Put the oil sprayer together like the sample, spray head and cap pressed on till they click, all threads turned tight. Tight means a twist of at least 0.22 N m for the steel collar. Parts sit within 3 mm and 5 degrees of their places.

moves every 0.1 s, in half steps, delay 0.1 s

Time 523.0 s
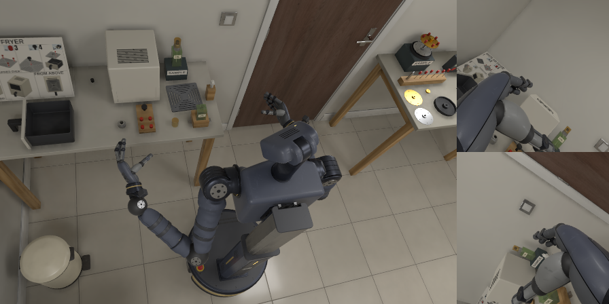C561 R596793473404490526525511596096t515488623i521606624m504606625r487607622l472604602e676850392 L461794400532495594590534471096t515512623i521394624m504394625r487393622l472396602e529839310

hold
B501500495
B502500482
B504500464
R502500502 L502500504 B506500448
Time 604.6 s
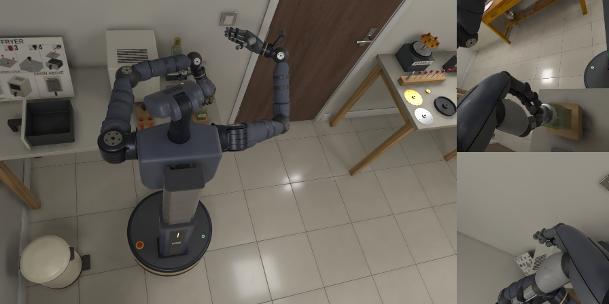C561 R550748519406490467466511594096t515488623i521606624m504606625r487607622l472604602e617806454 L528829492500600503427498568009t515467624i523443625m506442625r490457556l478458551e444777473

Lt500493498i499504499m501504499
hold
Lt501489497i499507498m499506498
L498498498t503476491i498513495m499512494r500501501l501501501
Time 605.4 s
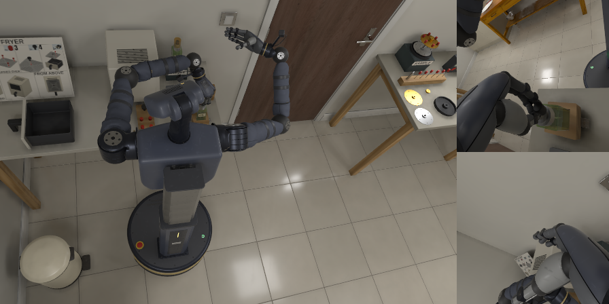C561 R550748519406490467466511594096t515488623i521606624m504606625r487607622l472604602e617806454 L527830492500600503427498568000t513456621i523452622m507448622r490458557l479459552e443777473

L500524502t507472484i497510496
L498524504i497509496m500518490
Lt507473484r500500501l500501501
Lt506474483m499520488r500501501
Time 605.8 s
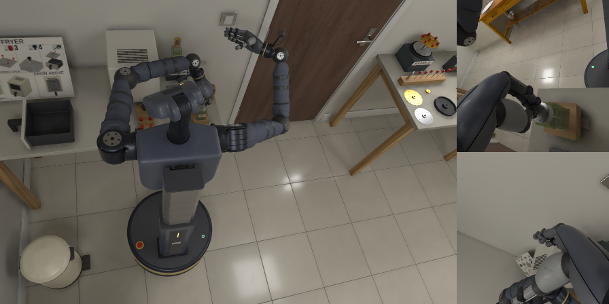C561 R549748519406491467466511594096t515488623i521606624m504606625r487607622l472604602e617806454 L526831492501600504426498568000t515448618i524456621m505451622r490457556l478458551e443778473

Lt504480487m500511493
Li495508495
Lt504483488l501500500
L508516494t504482487i495508495
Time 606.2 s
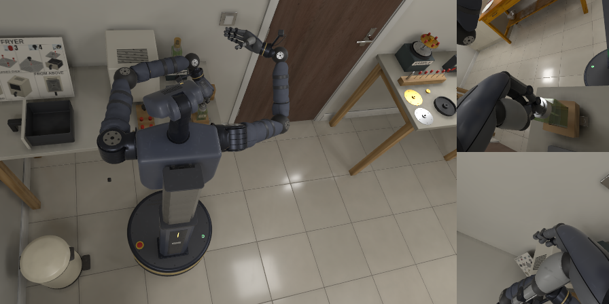C561 R549748519406490467466511594096t515488623i521606624m504606625r487607622l472604602e617806454 L526832493501600503426499567000t517443615i524456621m505460617r490458557l478459552e442779473

Lt504481487i495508495
Lt504481486i495509495m500506496
Lt505480486
Lt504480485i496509494m499506496
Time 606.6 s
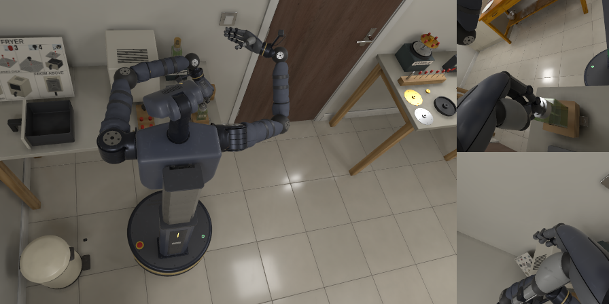C561 R549748519406490467466511594096t515488623i521606624m504606625r487607622l472604602e617806454 L526832493501600503426499567000t516443614i523456620m505460617r490458557l479459552e442779473

Li496511493m499506496r500499499l500499500
Lt504479484i497511491m499505495
Lt505482487i499509493m499501498r499499498l500499499
Lt503488493i500504496m499498500r499499498l500499498
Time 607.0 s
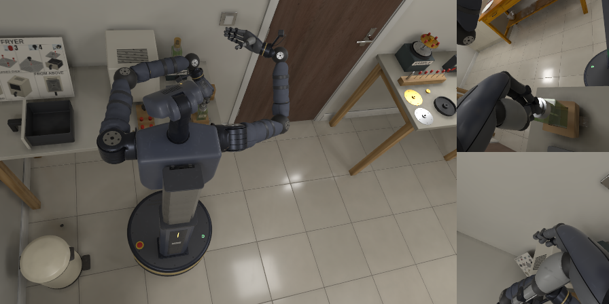C561 R549748519406491467466511594096t515488623i521606624m504606625r487607622l472604602e617806454 L526832493501600503426499567000t515442614i521457618m505462614r490457556l478458552e442779473

Lt499523511i506486506m500485510r500503510l501503508
Li505486507m500485510
Lt496524511i503489507
Lt498522509i502493504
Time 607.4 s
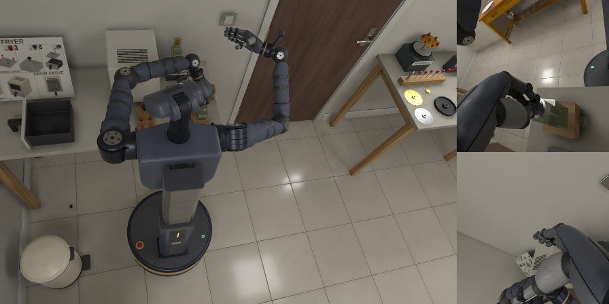C561 R549748519406490467466511594096t515488623i521606624m504606625r487607622l472604602e617806454 L526832493501600503426499568000t516444617i525451622m505457618r490460565l479461558e442779473

Lt498521508i501496503m500490506
Li501498502m500491506
Lt498520507i500498502
L504504500t499508504i499499500m500491504e502492500
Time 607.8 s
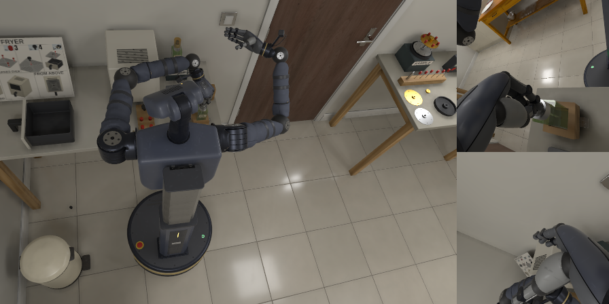C561 R549748519406490467466511594096t515488623i521606624m504606625r487607622l472604602e617806454 L526832492501600503426499568000t516445618i525451624m505456619r490460566l479461559e443779473

L504486500t502488493i496509495m500501499r500500498l500499498
L504482502t506472478i494519489m499510493r500500497l500500497
Lt507468472i493521487m499513492r500500497l501500497
Lt507471474r500500497l501499498
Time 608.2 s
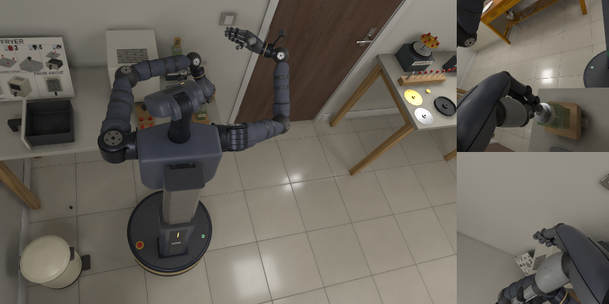C561 R550748519406490467466511594096t515488623i521606624m504606625r487607622l472604602e617806454 L527830493500600503427498568000t515441616i523454622m505458617r490460564l479461557e443777473

Li495519488r500500497l501499498
Li495518489r500500497l500500498
Lr500500497l500500498
R500500500 L500494500t507474477i496516489m499507495
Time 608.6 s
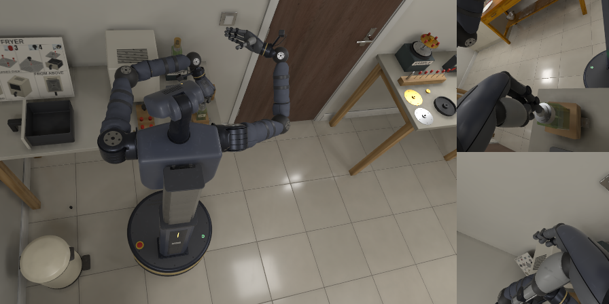C561 R550748519406490467466511594096t515488623i521606624m504606625r487607622l472604602e617806454 L527829492500600503427498568000t515440616i522455621m505459616r490460561l479460555e443777473

L500476500500496500500t503490492i499504496m499496501r500500501l500500501
L502462500500490500500t499519506i503487501m500479506r500500504
L504464500500478500500t498537510i505476503m499470508r500501504l500501505
L506470500500468500500t498538511i503476504m499472508r500500502
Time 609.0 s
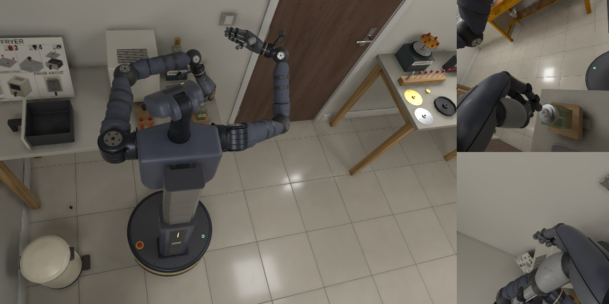C561 R550748519406490467466511594096t515488623i521606624m504606625r487607622l472604602e617806454 L527824493500600503423498564000t516441615i524451620m504452617r490460562l479460555e442774473

L506472500500462500500t497536510r500500502l500500504e474468498
L506474502500462500500t499514502i499493501m501495501r500500502
L508472501500462498500t500503500i499499501
L508472499500462498500m502501501r500499502
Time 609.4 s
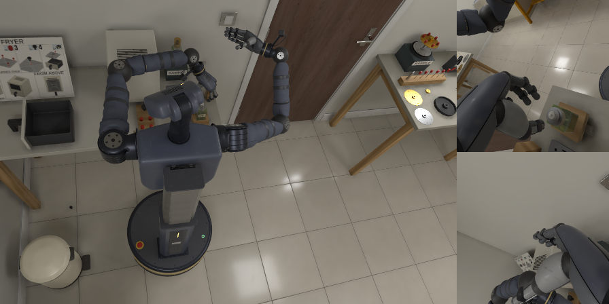C561 R550748519406490467466511594096t515488623i521606624m504606625r487607622l472604602e617807455 L529818493499600503409498540034t513477625i526429624m504428624r490461565l478461560e437768472

L508472499500460500500t501500500i499501501
L508474499500460500500i499501500
L508472499500462500500m500501500e491448491
L506472502500462500500t501499499e495442488
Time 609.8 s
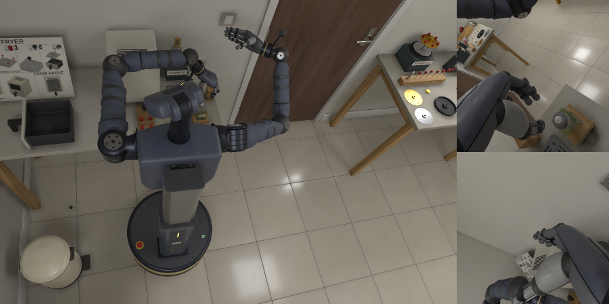C561 R550748519406490467466511594096t515488623i521606624m504606625r487607622l472604602e617807455 L530812493498600502401498512033t514477625i525430625m506429625r490460566l479461560e433761471

L506472502500462500500i499501500m500501500
L508474501500462500500
L508474501500462500500
L506476500500466500500
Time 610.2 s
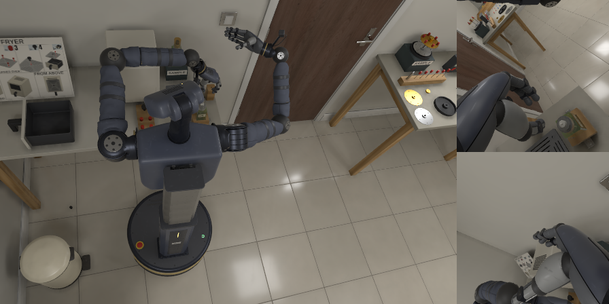C561 R550748519406490467466511594096t515488623i521606624m504606625r487607622l472604602e617806454 L532807493498600502401498487031t515476624i524430625m506430625r490460566l479461560e433749468

L504482500500474500500
L502488500500484500500
hold
hold
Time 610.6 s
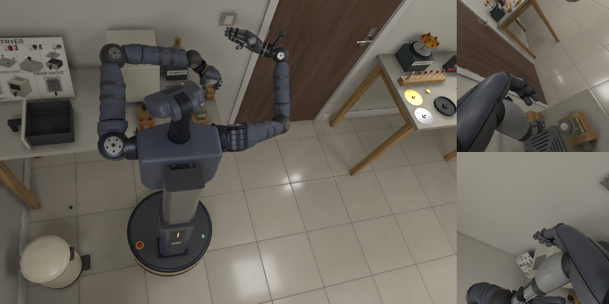C561 R550748519406490467466511594096t515488623i521606624m504606625r487607622l472604602e617806454 L533803493497600501406498467031t515476624i524431625m506430625r490460566l479461560e435740465

R506518500492504499500
R514540499482506495500
R522558501473510492500
R524568500469512492500
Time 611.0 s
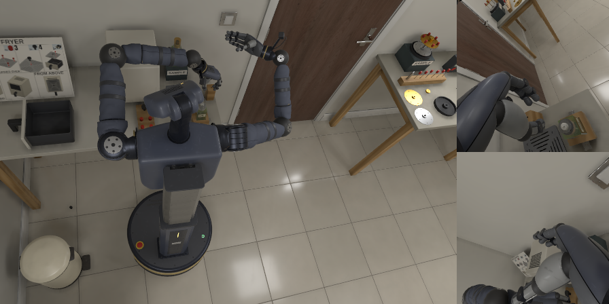C561 R552754519405490471470520593096t515488623i521606624m504606625r487607622l472604602e619807451 L533803494498600501405498468031t515476624i524431625m506430625r490460566l479461560e435740465

R524574500465514490500
R526576500465514490500 L500500500
R526576500465512490500
R526576500465512490500
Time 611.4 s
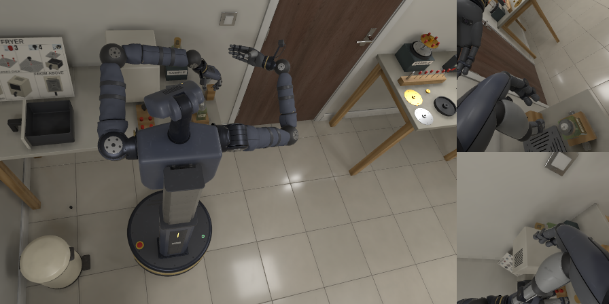C561 R557770520402490484481545587096t515488623i521606624m504606625r487607622l472604602e625806440 L533803493498600501405498468031t515476624i524431625m506430625r490460566l479461560e435740465

R526574502465514490500
R524574502465514490500
R524574500465512490500
R524576500465512490500
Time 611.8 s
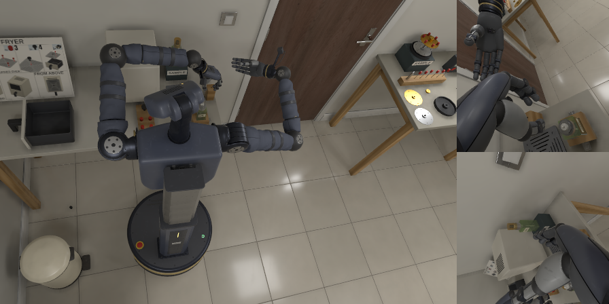C561 R563786521400495496493567574096t515488623i521606624m504606625r487607622l472604602e629804432 L533803493497600501405498468031t515476624i524431625m506430625r490460566l479461560e435740465

R526574500465514490500
R526574502465514490500e513472485
R524574502465512490500e512468493
R524574502463512490500e508472501
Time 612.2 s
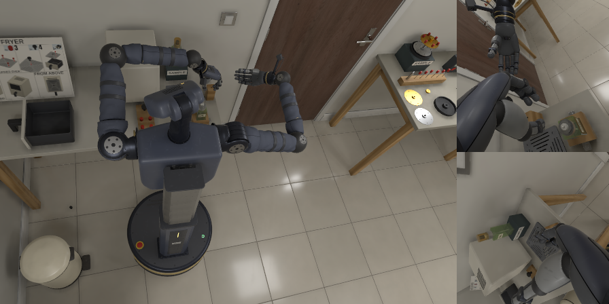C561 R568801522400501505504582557096t515488623i521606624m504606625r487607622l472604602e631800427 L533803493497600501405498468031t515476624i524431625m506430625r490460566l479461560e435740465

R524576502463514490500e506476506
R524574502465514488500
R524574502465514488500
R524572500465514490500
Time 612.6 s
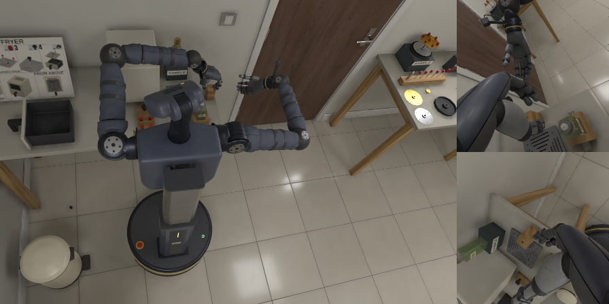C561 R574820523402512515516594529096t515488623i521606624m504606625r487607622l472604602e633794428 L533803493497600501405498468031t515476624i524431625m506430625r490460566l479461560e435740465

R524574502465514490500
R524574502465512490500
R524574504465512490500
R524574502465514490500
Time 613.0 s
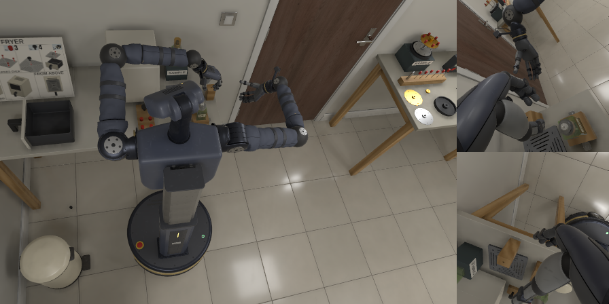C561 R580836523405523520524597501096t515488623i521606624m504606625r487607622l472604602e631795432 L533803493497600501405498468031t515476624i524431625m506430625r490460566l479461560e435740465

R522572503465514490500
R522572503463514490500
R522572505463514490500
R522574505465512490500
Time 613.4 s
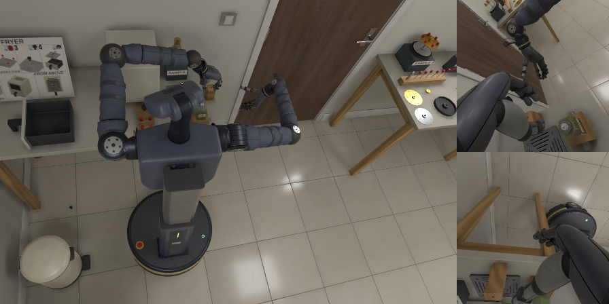C561 R585852524409536522529592473096t515488623i521606624m504606625r487607622l472604602e627803439 L533803493497600501405498468031t515476624i524431625m506430625r490460566l479461560e435740465

R524576506465512490500
R524574504465514490500
R522570505467514490500
R520564505469512490500
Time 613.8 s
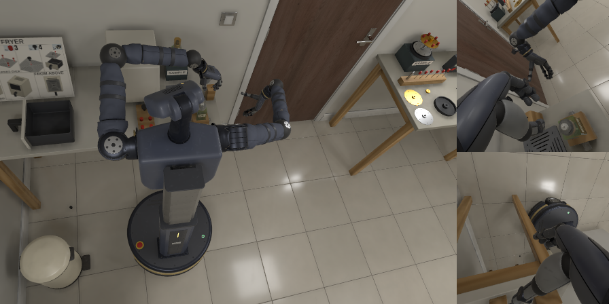C561 R591869525414547519531579447096t515488623i521606624m504606625r487607622l472604602e618810449 L533803494497600501405498468031t515476624i524431625m506430625r490460566l479461560e435740465

R514550503475508492500
R508534501484506493500
R506516500
R502504500
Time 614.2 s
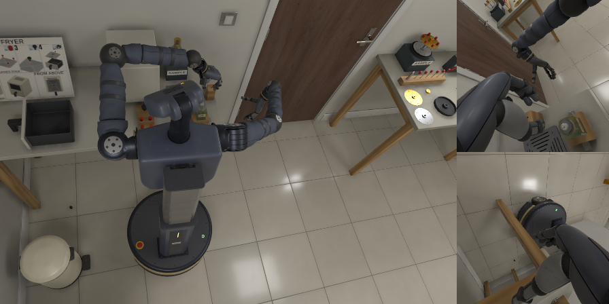C561 R594878526417554516531569434096t515488623i521606624m504606625r487607622l472604602e609813459 L533803494497600501405498468031t515476624i524431625m506430625r490460566l479461560e435740465

hold
hold
R500500500 B499500499
B494500491
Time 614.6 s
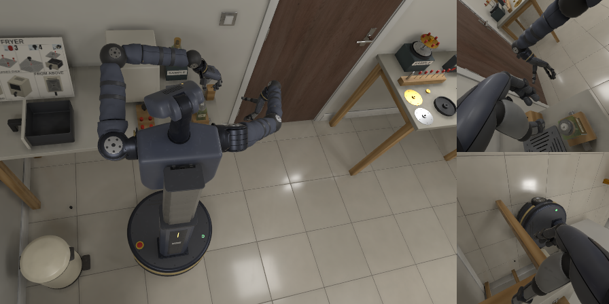C561 R594879526418554516532568434096t515488623i521606624m504606625r487607622l472604602e609813459 L533803493497600501405498468031t515476624i524431625m506430625r490460566l479461560e435740465

B484500477
R504498494 L504498494 B473501461
L507496488502500500500 B464502447
B457503437
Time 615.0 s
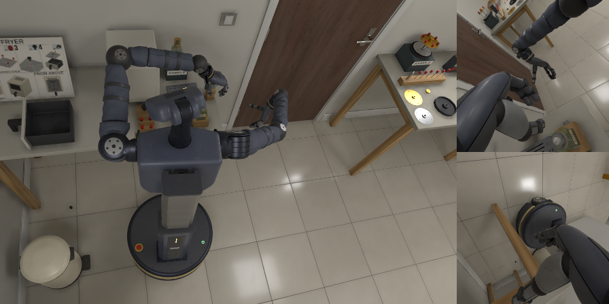C561 R606880510419555523526568431096t515488623i521606624m504606625r487607622l472604602e614813446 L543803484498600501403498475031t515476624i524431625m506430625r490460566l479461560e441740463

R504496496500502500500 B452503432
R500498498 B451503431
L496498500 B453503433
R496498500 B457503439
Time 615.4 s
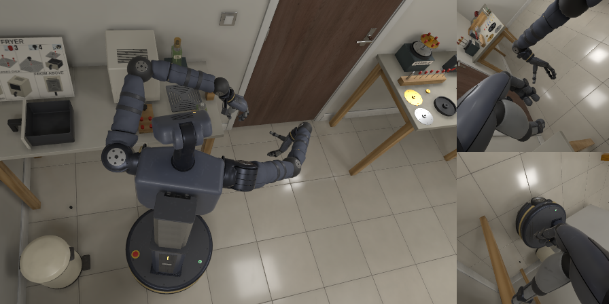C561 R633879465426554539511568427096t515488623i521606624m504606625r487607622l472604602e626813403 L565803451498600502400498496031t515476624i524431625m506430625r490460566l479461560e460740454

B464502450
B474501464
R497500508 L495502508 B485501480
hold
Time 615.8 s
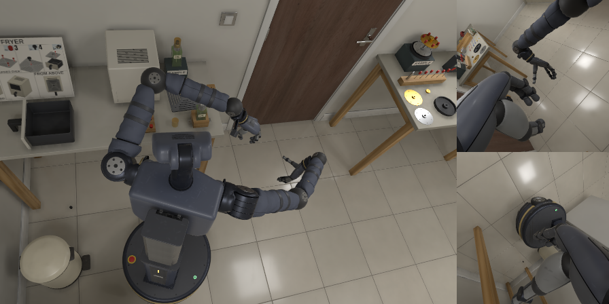C561 R644879431432554550501568427096t515488623i521606624m504606625r487607622l472604602e630813367 L575802427498600503400498510031t515476624i524431625m506430625r490460566l479461560e474740444

R497502510
R498502506500498500500
hold
hold
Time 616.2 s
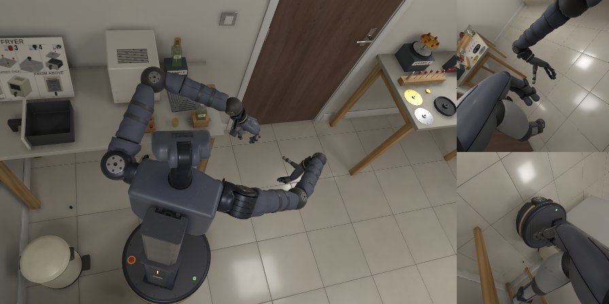C561 R644879433432554549501568427096t515488623i521606624m504606625r487607622l472604602e629813365 L575803429499600502400498510031t515476624i524431625m506430625r490460566l479461560e474740443

hold
hold
hold
hold
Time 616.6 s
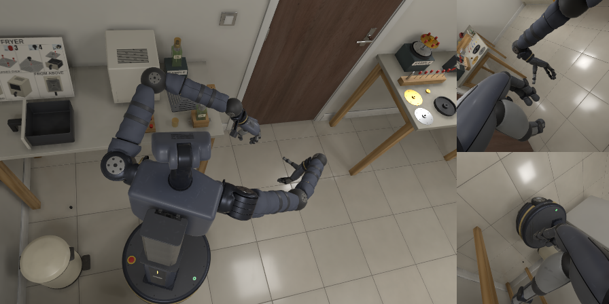C561 R644879432432554549501568427096t515488623i521606624m504606625r487607622l472604602e629813365 L575803428499600502401498510031t515476624i524431625m506430625r490460566l479461560e474740443

R500500498
L498508502502502498500
R500498500 L495532512503504492500
L489558523505508484500
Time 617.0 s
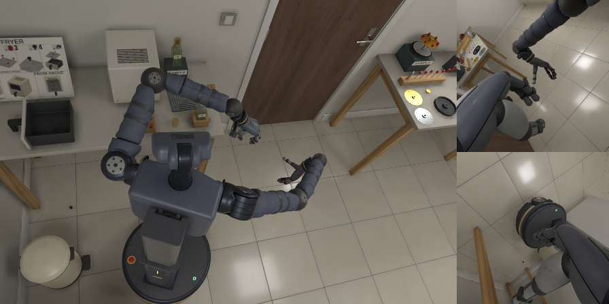C561 R644879431432554549501568427096t515488623i521606624m504606625r487607622l472604602e629813365 L575804428500600503401500511031t515476624i524431625m506430625r490460566l479461560e474740444

L484582533506512476500e462554530
L476596534508516469500e454562531
L466600530508518467500
L457598525508518467500e434602530
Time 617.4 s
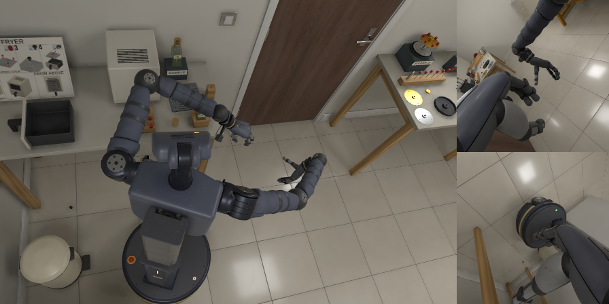C561 R644879432432554549501568427096t515488623i521606624m504606625r487607622l472604602e629813365 L572822435519598508404517521031t515476624i524431625m506430625r490460566l479461560e467751449

L451596521510516469500e423618523
Re500500500 L447590515508508475500e414632509
L446578509503492488500
L446566505498476500500
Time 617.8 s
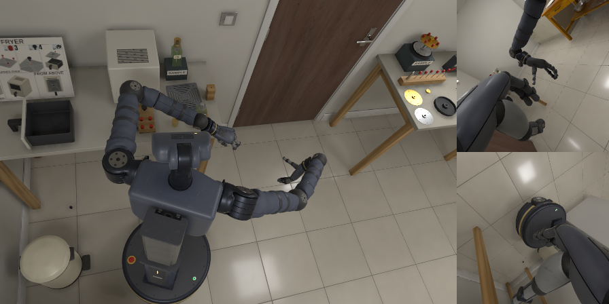C561 R644879432432554549501568427096t515488623i521606624m504606625r487607622l472604602e630813364 L563840439538592510411533531031t515476624i524431625m506430625r490460566l479461560e451775454

L440566502496468506500
L432564500496464506500
L424562495497462508500
L417560489497462508500
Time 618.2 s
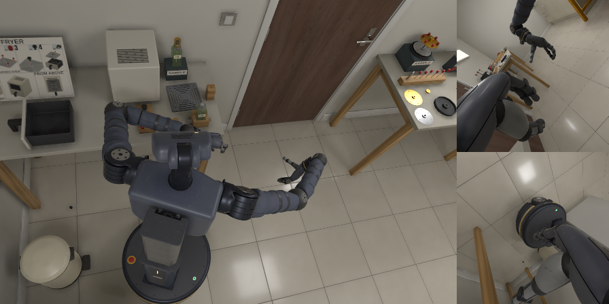C561 R644879432432554549501568427096t515488623i521606624m504606625r487607622l472604602e629813365 L548856440532593516405531507031t515476624i524431625m506430625r490460566l479461560e433804446

L411556486497462508500
L407552482497464508500
L407550480497464508500e430536432
L407550480497464508500e434526432
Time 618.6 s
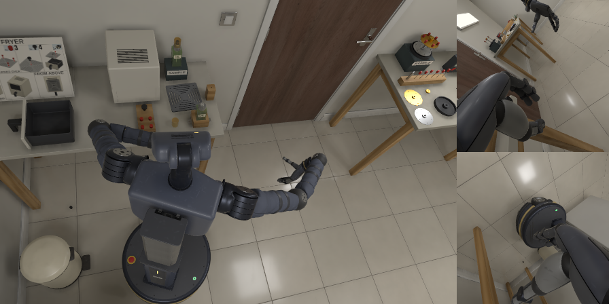C561 R644879432432554549501568427096t515488623i521606624m504606625r487607622l472604602e629813365 L531867437522595520405526483031t515476624i524431625m506430625r490460566l479461560e417819431

L407550482497464508500e436518432
L407550482495464508500
L407550480495464508500
L407550480497464508500
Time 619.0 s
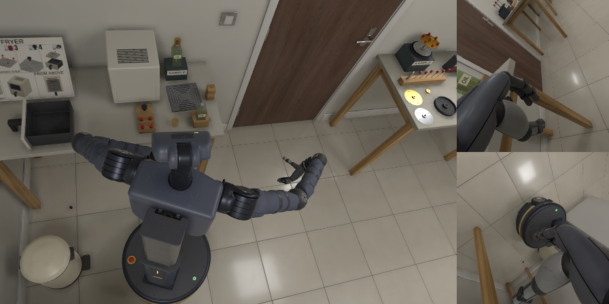C561 R644879432432554549501568427096t515488623i521606624m504606625r487607622l472604602e629813365 L510878433511597521412520457031t515476624i524431625m506430625r490460566l479461560e403823417

L405552482497464508500
L405550482495464508500e459488450
L407550482495464508500e463484458
L407552482497464508500e467486460
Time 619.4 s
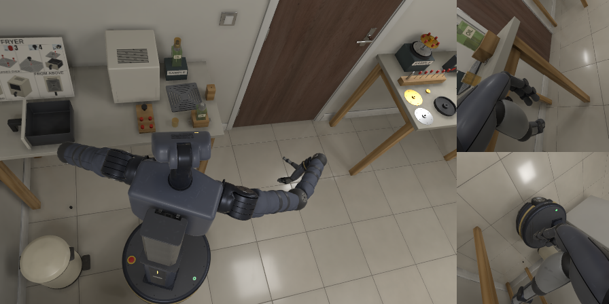C561 R644879432432554549501568427096t515488623i521606624m504606625r487607622l472604602e629813365 L486890428499598519428512431031t515476624i524431625m506430625r490460566l479461560e392822404

L405552482497464508500e472486462
L405550482495464508500e476484467
L405544482495464508500e478482471
L405538482497464508500e478482475
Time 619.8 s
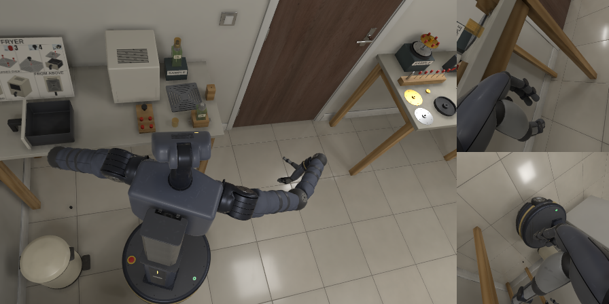C561 R644879432432554549501568427096t515488623i521606624m504606625r487607622l472604602e629813365 L465901424489598514449506414031t515476624i524431625m506430625r490460566l479461560e386818396

L405530480495462508500e479478479
R500500500 L406520478495462508500e481476483
L404512478495464508500e481470487
L404504476495464508500e477462491
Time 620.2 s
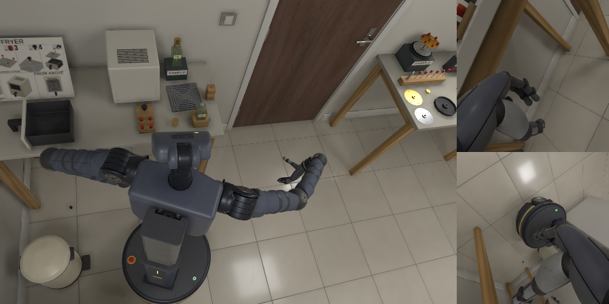C561 R644879432432554549501568427096t515488623i521606624m504606625r487607622l472604602e629813365 L447906420481598507471501404031t515476624i524431625m506430625r490460566l479461560e381813391

L402492476490464507500
L398482474486466503500
L398472474484466499500
L402462472484466499500
